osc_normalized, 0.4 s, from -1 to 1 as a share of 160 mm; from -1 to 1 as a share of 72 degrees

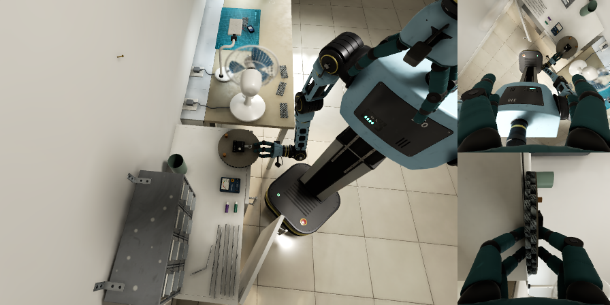R 244 -333 813, 71 -70 0, 0 0 100, 10, tips 19 -16 131, 19 11 131, -19 10 131, -19 -16 131. L 281 -55 1550, 0 0 -100, 0 -100 0, 112, tips 19 66 131, 19 -66 131, -19 -66 131, -19 66 131. Camera 667 -27 1856, -26 -33 -91, -77 64 -1

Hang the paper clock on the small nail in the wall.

[0.077, -0.075, 0.424, 0.043, 0.045, -0.006, 1.00, 0.000, 0.000, 0.000, 0.000, 0.000, 0.000, 0.000, 0.000, 0.000, 0.000, 0.000, 0.000, 0.000, -0.003, 0.000, 0.000, 0.000, 0.000, -1.00, 0.000, 0.000, 0.000, 0.000, 0.000, 0.000, 0.000, 0.000, 0.000, 0.000, 0.000, 0.000]
